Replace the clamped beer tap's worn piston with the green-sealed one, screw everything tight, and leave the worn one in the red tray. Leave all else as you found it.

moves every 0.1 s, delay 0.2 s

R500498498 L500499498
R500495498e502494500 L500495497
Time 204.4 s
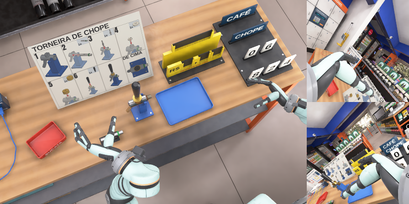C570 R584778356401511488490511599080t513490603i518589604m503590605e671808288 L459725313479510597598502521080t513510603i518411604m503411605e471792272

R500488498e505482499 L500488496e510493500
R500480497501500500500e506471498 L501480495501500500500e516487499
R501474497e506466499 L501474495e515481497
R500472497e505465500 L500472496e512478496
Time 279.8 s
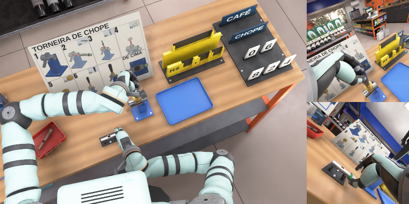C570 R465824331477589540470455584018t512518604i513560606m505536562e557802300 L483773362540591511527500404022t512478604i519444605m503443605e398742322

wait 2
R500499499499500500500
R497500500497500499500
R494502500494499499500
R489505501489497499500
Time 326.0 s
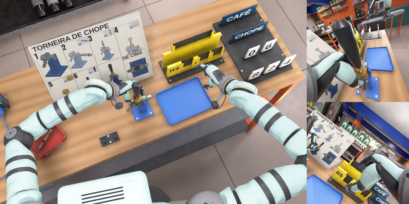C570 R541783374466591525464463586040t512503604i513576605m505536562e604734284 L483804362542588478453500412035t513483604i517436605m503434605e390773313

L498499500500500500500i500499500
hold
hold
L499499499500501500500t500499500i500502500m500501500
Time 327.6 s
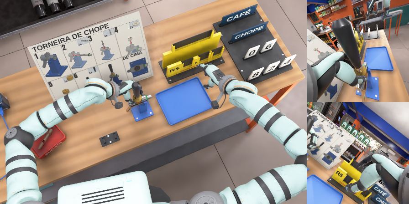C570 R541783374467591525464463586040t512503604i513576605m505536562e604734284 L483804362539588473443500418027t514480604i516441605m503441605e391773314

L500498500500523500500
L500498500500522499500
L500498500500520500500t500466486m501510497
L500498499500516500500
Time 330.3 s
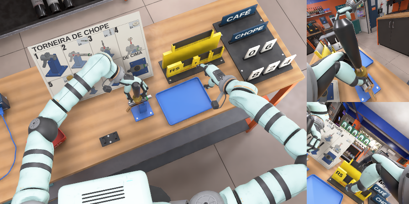C570 R542783374467591525464463586040t512503604i513576605m505536562e604734284 L483804362513588454403501474037t513486605i516435606m502437605e411769320

L499498498500491500500i501500500m501499500
L497498498500479501500i501502500
L495499498500467501500i501502500m500501500
L496499497500460500500t500499500
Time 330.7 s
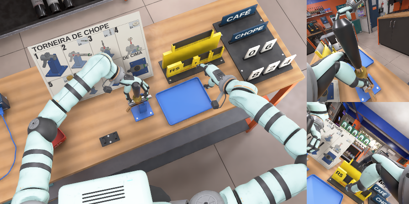C570 R542783374466591525464463586040t512503604i513576605m505536562e604734284 L483804363518588456408499461045t513490605i517431605m503432605e405770319

L497498496500459499500
L498498496501466499500
L499498497501476499500t500490499i500507500m500503500
L499499499500486499500t500498500i500503500
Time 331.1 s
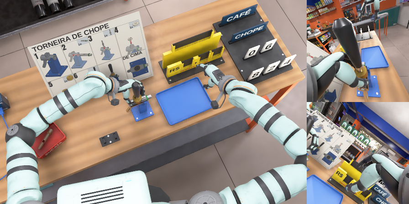C570 R541783374467591525464463586040t512503604i513576605m505536562e604734284 L482804362540588475448500415043t513489605i518432605m503433605e390770315

Lt500493499i500505499m500503499
Lt501481495i500513497m500509498
Lt500501500i500499500m500501500
Li500498501
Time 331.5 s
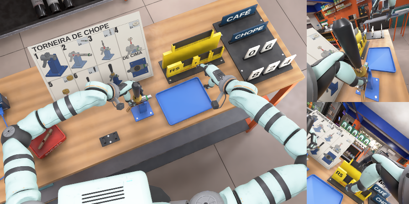C570 R541783374466591525464464586040t512503604i513576605m505536562e604734284 L483804362542588478455500411029t513481604i518440605m503439604e389771314

Lt500496500i500503500m500500501
L499498499500502500500t501481495i499513497m500506499
Lt503468489i499521494m500511497
Lt503467487i499522493m500510497
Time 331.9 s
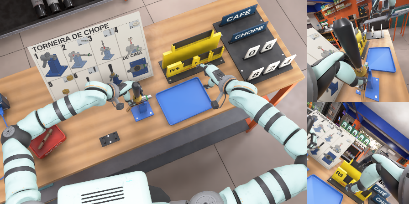C570 R541783374467591525464463586040t512503604i513576605m505536562e604734284 L483804362542588478454500411030t513481604i518439605m503439605e389771314

Lt504467487i500523493m501510497
Li500523492m501510497
Li499523492
L500498499
L500498499500502500500
L500498499500505500500
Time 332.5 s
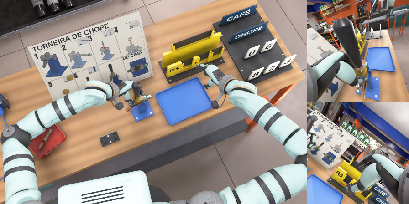C570 R541783374467591525464463586040t512503604i513576605m505536562e604734284 L482804362542588478453500412027t513480604i518441605m503441605e389771314

L500499499500509500500
L500499500500513500500
L500498499500517500500
L501498499500519500500
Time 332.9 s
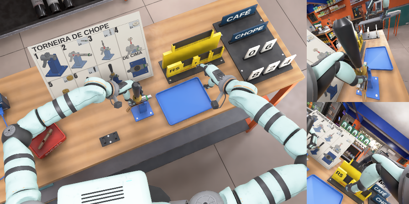C570 R541783374467591525464463586040t512503604i513576605m505536562e604734284 L482804362539588472442500418027t515480604i517440605m503441604e390770315

L501498499500519500500
L501498498500518500500t498466485
L501498498500515500500
L501498497500511500500
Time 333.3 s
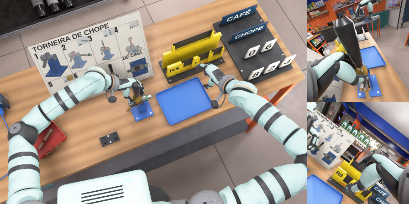C570 R541783375467591525464464586040t512503604i513576605m505536562e604734284 L482804363530588463422500437026t518481605i516440605m503442604e396770317

L500498497500507500500
Lt496467486
hold
hold
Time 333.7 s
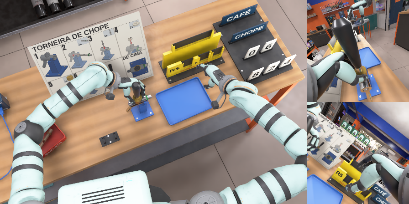C570 R542783374467591525464463586040t512503604i513576605m505536562e604734284 L483804362526588460416500445026t517480604i517441605m503441604e398770317

hold
Lt495467486
hold
L498498499
hold
Lt494467486
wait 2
L498498500500503500500t496476492i500515496m501506499
L498498500500507500500t498493498i500505499m500502499
L499498500500510500500t500501500i500499500m500499500
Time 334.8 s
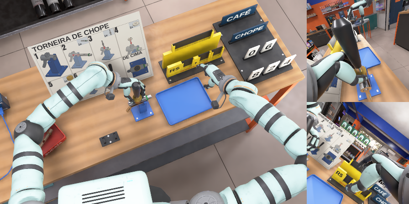C570 R542783374466591525464463586040t512503604i513576605m505536562e604734284 L483804362526588460416500445026t516480604i517441605m503441604e399770317

L499498500500511500500t499501500i500499500m500499500
L499498499500511500500t499501500i500498500m500498500
L499498499500510500500t499501500i500498500m500497500
L500498499500508500500t498507499i500495499m500493500
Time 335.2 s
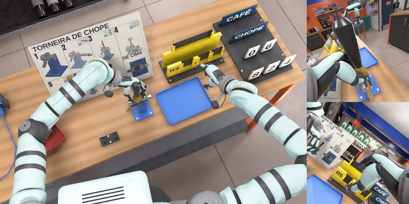C570 R541783374467591525464464586040t512503604i513576605m505536562e604734284 L483804363520588457409500457031t517483605i517439605m503440604e404769319

L500498498500505500500t497506500i500496500m500495501
L499496499t497509500i500492500m501491501
L497494500500498500500t498509500i500491500m501490500
L496490502500494500500i500494500m501493500
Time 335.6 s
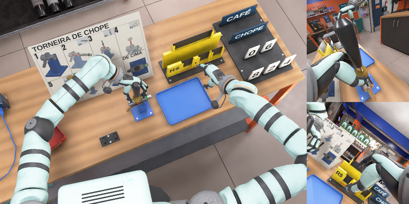C570 R541783374467591525464463586040t512503604i513576605m505536562e604734284 L483804363516588455406500467041t515488604i517434605m503434605e407768320

L494486504500490500500t499504500m500497500
L491480504500484500500t499501500
L487475504501477500500t499502500i500498500m500499500
L483471503501471500500t500505500i500495500m500495500
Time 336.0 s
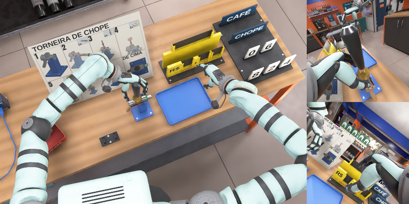C570 R541783374466591525464463586040t512503604i513576605m505536562e604734284 L481800364521588457410500456056t513495604i517427605m504426605e401766319

L480469500501468499500
L477468493502468499500t500503500
L476467486503471500500
L476468477504475500500
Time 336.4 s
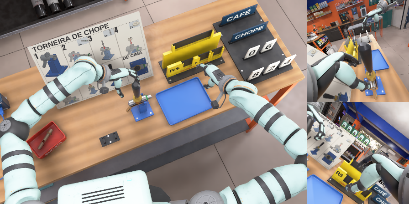C570 R541783374466591525464463586040t512503604i513576605m505536562e604734284 L474787366537589472438501421064t513499605i517422605m503422605e382757315

L476469470505479501500
L476470467506481502500
L476470466507482502500
L478473469506484502500
